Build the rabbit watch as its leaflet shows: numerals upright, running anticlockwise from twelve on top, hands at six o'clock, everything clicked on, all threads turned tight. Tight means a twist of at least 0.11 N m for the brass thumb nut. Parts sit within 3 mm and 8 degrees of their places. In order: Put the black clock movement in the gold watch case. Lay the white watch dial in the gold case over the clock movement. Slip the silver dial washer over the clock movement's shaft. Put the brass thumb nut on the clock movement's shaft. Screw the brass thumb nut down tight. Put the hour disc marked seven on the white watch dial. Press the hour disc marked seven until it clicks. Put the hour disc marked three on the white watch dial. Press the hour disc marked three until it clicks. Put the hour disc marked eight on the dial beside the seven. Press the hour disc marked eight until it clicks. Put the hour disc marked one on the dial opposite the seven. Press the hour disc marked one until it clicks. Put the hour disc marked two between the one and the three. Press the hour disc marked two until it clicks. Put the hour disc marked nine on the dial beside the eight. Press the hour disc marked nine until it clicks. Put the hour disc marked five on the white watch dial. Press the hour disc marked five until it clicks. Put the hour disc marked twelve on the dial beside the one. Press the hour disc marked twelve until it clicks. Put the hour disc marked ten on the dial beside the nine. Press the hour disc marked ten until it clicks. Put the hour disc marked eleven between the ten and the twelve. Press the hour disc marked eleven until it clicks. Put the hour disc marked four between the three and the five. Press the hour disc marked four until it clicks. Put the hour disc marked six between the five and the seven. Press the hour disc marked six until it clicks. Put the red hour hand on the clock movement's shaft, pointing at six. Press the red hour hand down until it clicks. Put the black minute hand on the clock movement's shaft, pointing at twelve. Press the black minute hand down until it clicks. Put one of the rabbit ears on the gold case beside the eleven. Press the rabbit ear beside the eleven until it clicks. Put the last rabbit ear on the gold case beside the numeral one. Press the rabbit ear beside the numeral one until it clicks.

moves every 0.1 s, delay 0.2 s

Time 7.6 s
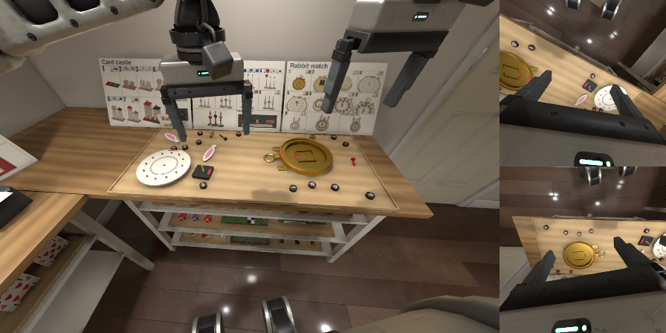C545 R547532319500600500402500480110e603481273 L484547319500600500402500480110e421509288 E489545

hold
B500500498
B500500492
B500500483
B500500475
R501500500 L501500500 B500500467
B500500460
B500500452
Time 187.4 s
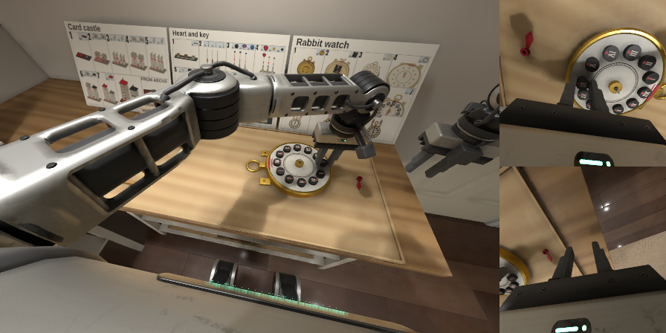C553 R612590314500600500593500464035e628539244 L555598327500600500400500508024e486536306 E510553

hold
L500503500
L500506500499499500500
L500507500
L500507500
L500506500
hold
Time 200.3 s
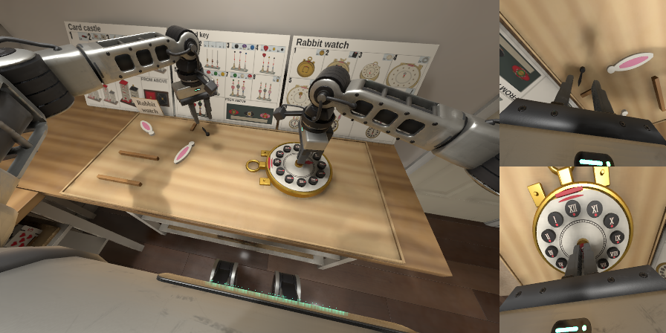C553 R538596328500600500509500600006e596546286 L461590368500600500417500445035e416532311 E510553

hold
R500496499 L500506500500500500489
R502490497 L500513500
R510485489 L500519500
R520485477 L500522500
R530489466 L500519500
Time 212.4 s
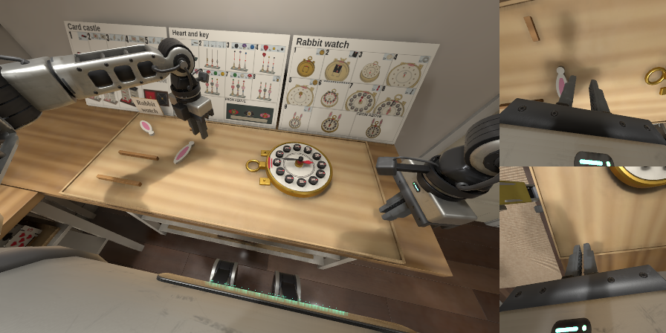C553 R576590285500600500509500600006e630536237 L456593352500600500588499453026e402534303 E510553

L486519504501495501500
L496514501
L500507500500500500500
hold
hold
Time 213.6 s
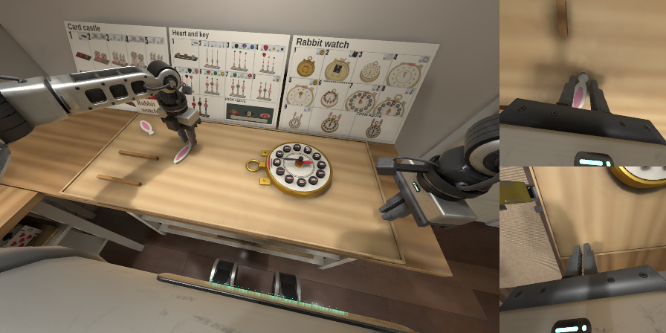C553 R576590285500600500508500600006e630536237 L448604354500600500592500462026e400538301 E510553

hold
hold
L500500500500500500474
hold
hold
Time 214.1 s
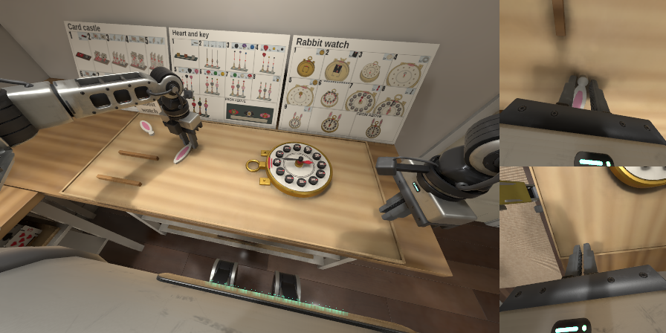C553 R576590285500600500508500600006e630536237 L449607353500600500592500462024e401539301 E510553

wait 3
L500495500
L502489500500501500500
L513481498500507500500
L526477496500515500500
L541480494500523500500
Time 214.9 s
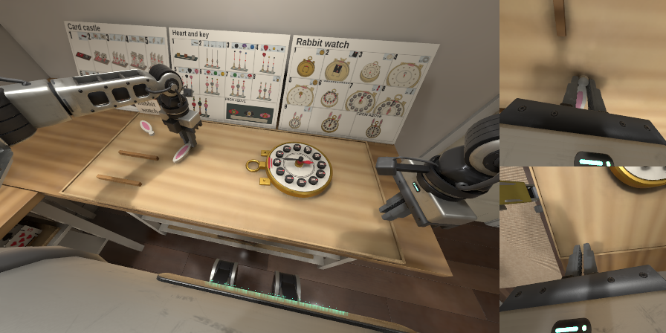C553 R576590285500600500508500600006e630536237 L449604353500600500592500460018e401537302 E510553

L552486492500529500500
L557490491500532500500
L558493491500532500500e539495520
L558497491500532500500
L557499491500533500500
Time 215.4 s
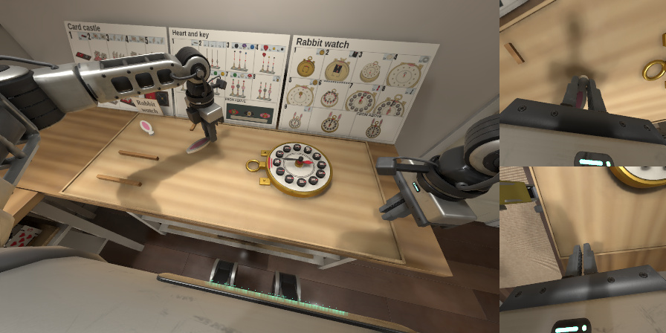C553 R576590285500600500509500600006e630536237 L472595350500600500566500425018e413536309 E510553

L556501491500532499500
L553504492500530499500
L544508493500525500500
L533510495500519500500
L518512498500510499500
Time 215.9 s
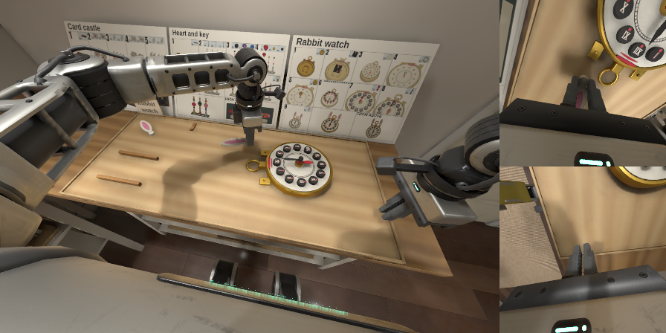C553 R576590285500600500508500600006e630536237 L503595346500600500511500401018e437535317 E510553

L505512499
L500507500
hold
hold
hold
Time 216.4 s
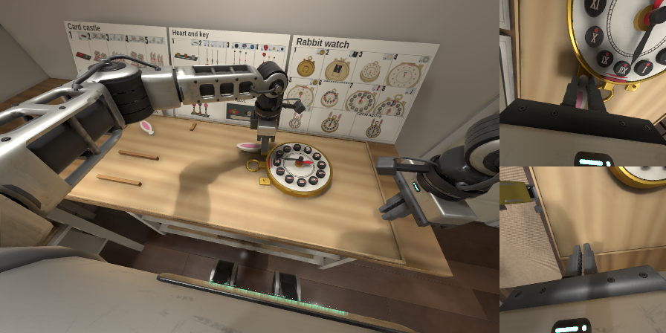C553 R576590285500600500508500600006e630536237 L512600344500600500493500400018e446538317 E510553

hold
L500503500
L500506500501500501500
L500507499
L500506499
L500507500
L500507501
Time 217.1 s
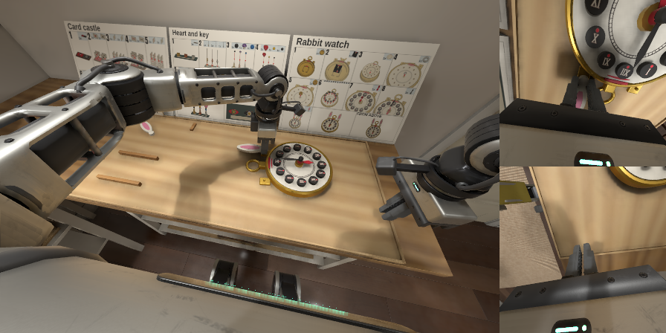C553 R576590285500600500509500600006e630536237 L512602344499600500493500400018e446539317 E510553

L500505500
hold
hold
L500501500499500500510
L500501500499500500508
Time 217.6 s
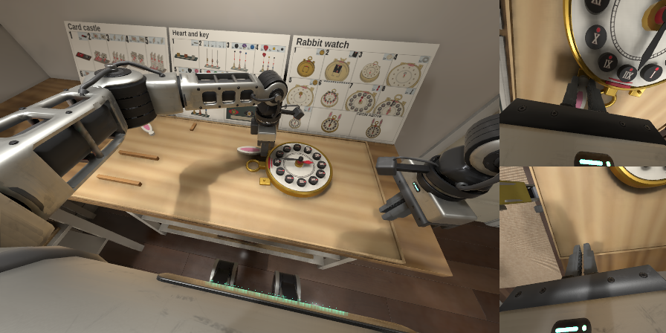C553 R576590285500600500509500600006e630536237 L512605344500600501493501400018e446540317 E510553

L500500500
L500497500
L500492500
L500488500
L500491500
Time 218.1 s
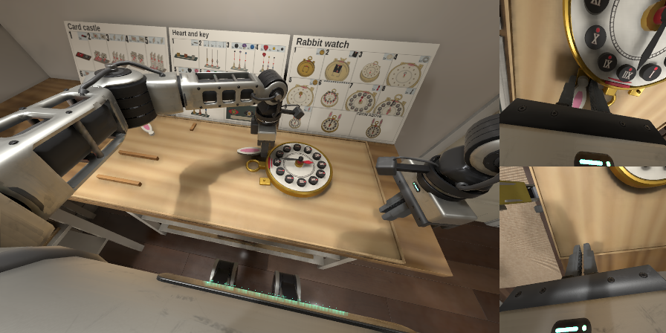C553 R576590285500600500508500600006e630536237 L512604344499600500493500400026e446540317 E510553

L499497500
hold
L500500500
L501500500500500500474
hold
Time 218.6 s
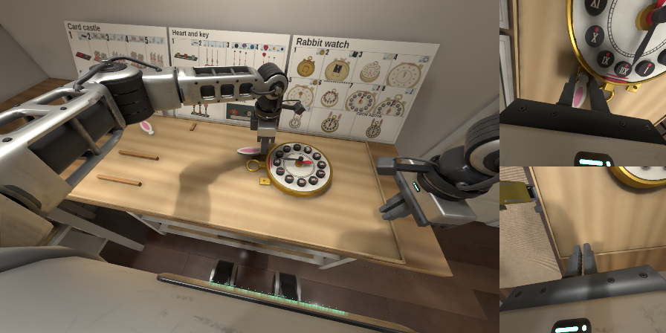C553 R576590285500600500508500600006e630536237 L512601344500600500493500400026e446538317 E510553

hold
L499501501
L499503501
L500505500
L500506499
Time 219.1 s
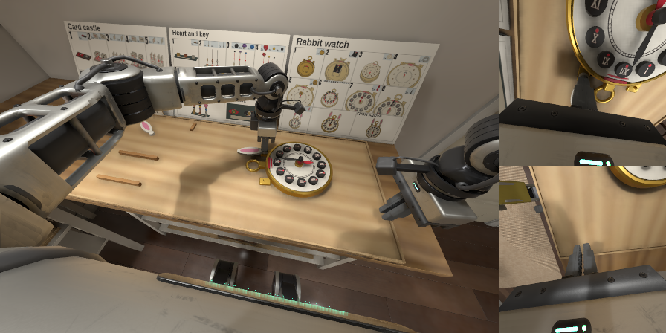C553 R576590285500600500508500600006e630536237 L512602344500600500493500400000e446539317 E510553

L500504500
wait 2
L500505500
L500507500
L500510500
L499512500
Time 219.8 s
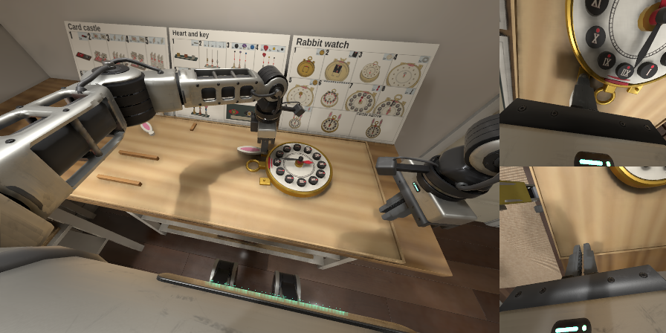C553 R576590285500600500508500600006e630536237 L512602345500600500493500400000e446539317 E510553

L499512500
hold
L500507500
L500502500
L500502500500500500500
hold
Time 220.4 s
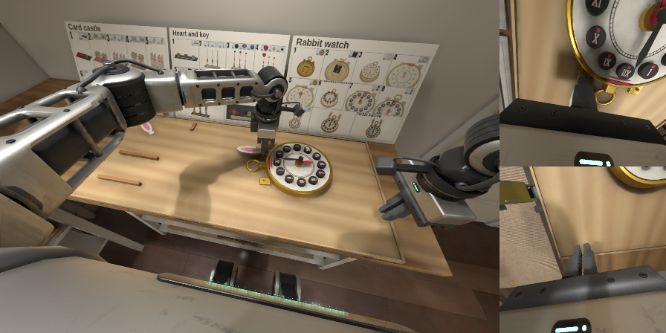C553 R576590285500600500508500600006e630536237 L512603345500600500493500400000e446539317 E510553

hold
hold
L500494500500500500526
L497488500
L483485504500503500500
L466487508500507500500
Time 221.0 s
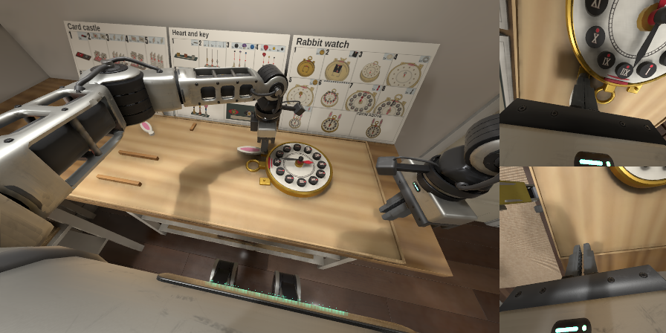C553 R576590285500600500508500600006e630536237 L512600344500600500493500400026e445538317 E510553

L453490512500510500500
L446494514500511500500
L443496514499512500500
L442497514499512500500
L442498514500512500500
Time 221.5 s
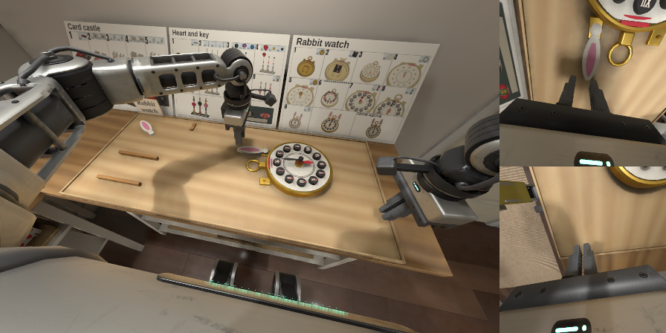C553 R576590285500600500508500600006e630536237 L486595351500600500475500403026e424535314 E510553

L442499514500512500500
L443500514500512500500
L443501515500512501500
L442501515500512501500
L442501514500512500500
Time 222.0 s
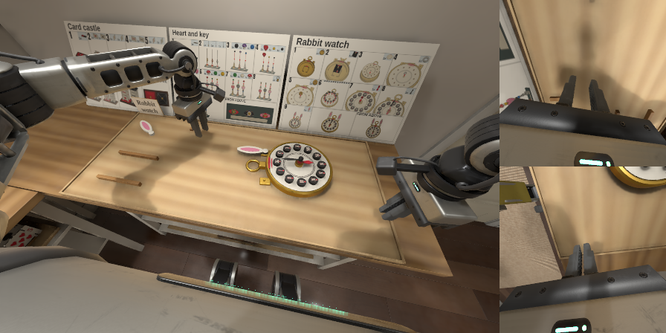C553 R576590285500600500509500600006e630536237 L454595358500600500453500412026e405534305 E510553

L443501514500512500500
L443502514500512501500
L444504513500512501500
L446505513500511500500e495497496
L455507511500509500500
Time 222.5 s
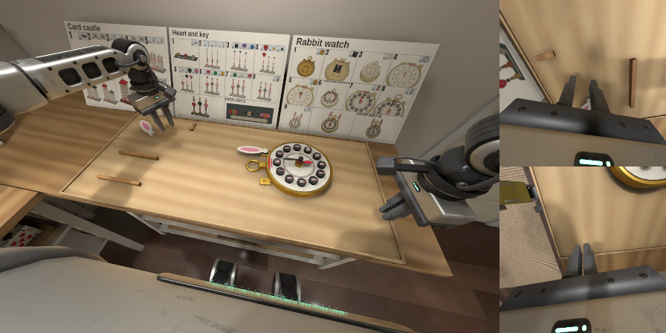C553 R576590285500600500509500600006e630536237 L425596365500600500436500423026e398533299 E510553

L467509509501508500500
L482512504
L494511502500501501500
hold
L501502500
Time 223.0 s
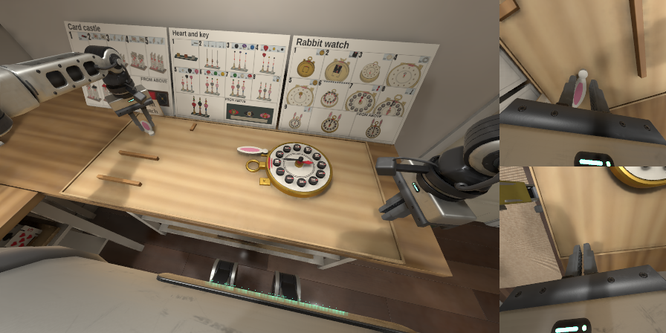C553 R576590285500600500509500600006e630536237 L407601369500600500427500432026e397535299 E510553

hold
hold
hold
L501505499
L501510498
L501512499
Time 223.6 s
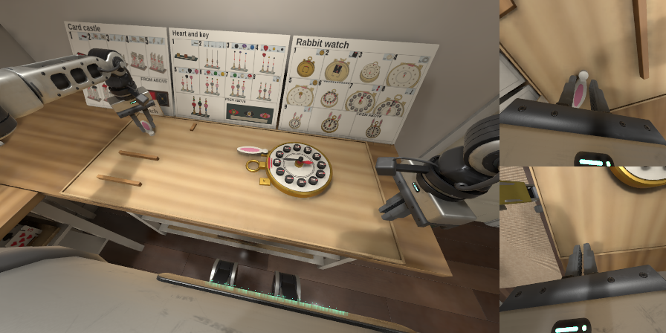C553 R576590285500600500508500600006e630536237 L407602369500600500427500432026e397535299 E510553

L501512500
L500508500
L500502500
hold
hold
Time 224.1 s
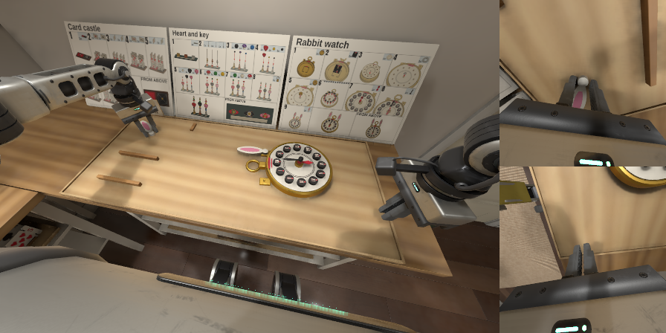C553 R576590285500600500508500600006e630536237 L407607369500600500427500432026e398537299 E510553

L500500500500500500474
hold
hold
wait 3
L500495500
L502489499
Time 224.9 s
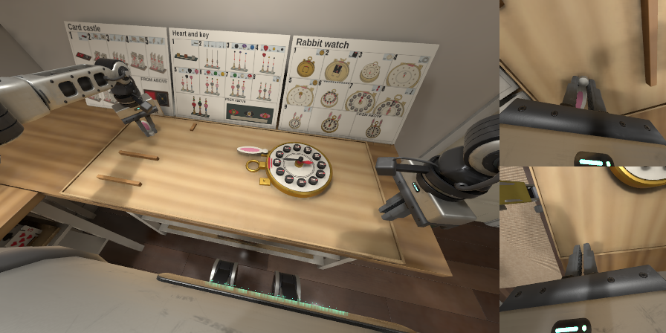C553 R576590285500600500508500600006e630536237 L408607369500600500427500432018e398537299 E510553

L515483492500497500500
L530480484500493500500
L543483478500491500500
L552488473500489500500
L556491471500488500500
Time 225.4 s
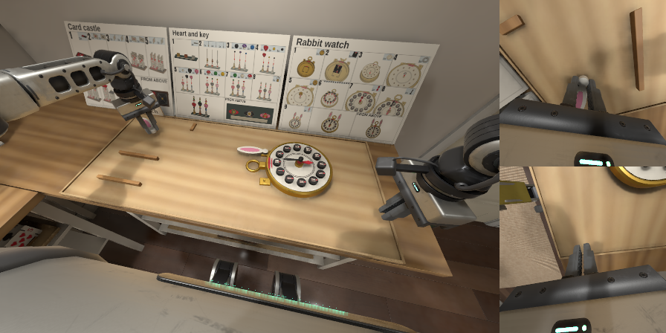C553 R576590285500600500509500600006e630536237 L414600365500600500430500428018e395534296 E510553

L557493470499488499500
L557495470499488499500
L557497470499488499500
L557497470500488499500e517499515
L557498470500488500500
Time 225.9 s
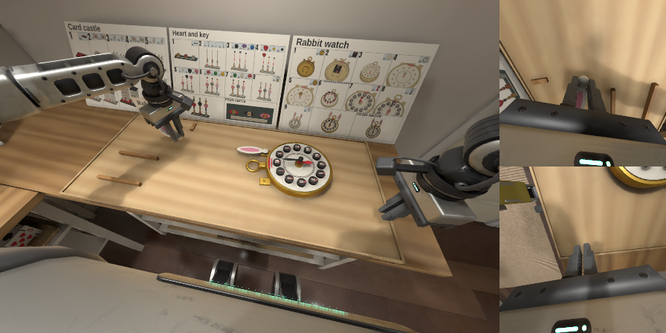C553 R576590285500600500509500600006e630536237 L445595350500600500448500415018e396533297 E510553

L557499471499488500500
L557500471499488499500
L557501470500488499500
L556502470500488500500
L555503471500488500500
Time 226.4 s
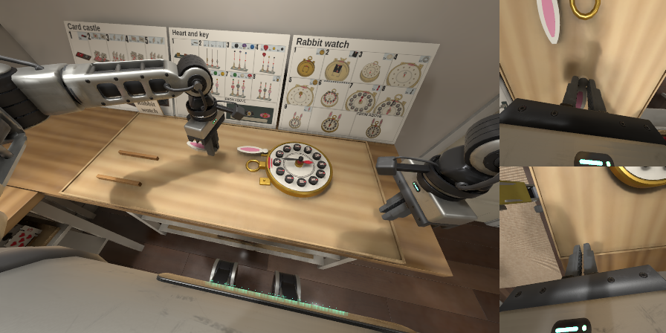C553 R576590285500600500508500600006e630536237 L476594334500600500468500405018e409534307 E510553

L553504473500488500500
L545506477500490500500
L534509482500493499500e532504505
L519511490500496499500
L506511497
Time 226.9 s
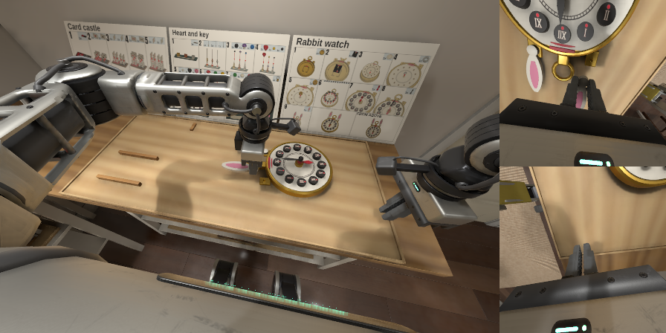C553 R576590285500600500508500600006e630536237 L507597318499600500490500400018e437539316 E510553

L500507500
hold
L500500500
hold
hold
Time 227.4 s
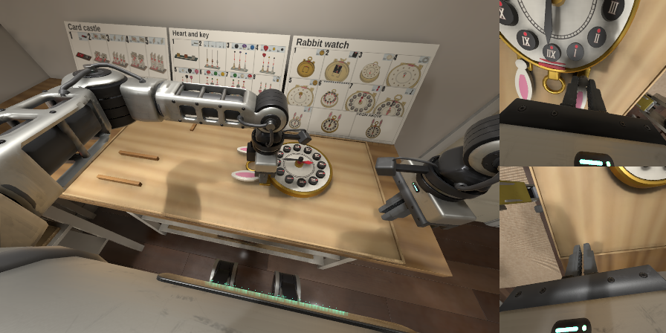C553 R576590285500600500508500600006e630536237 L510601316500600500493500400018e438540316 E510553

L500503500
L500506500
L500507500
L500506500
L500507500
L500507500
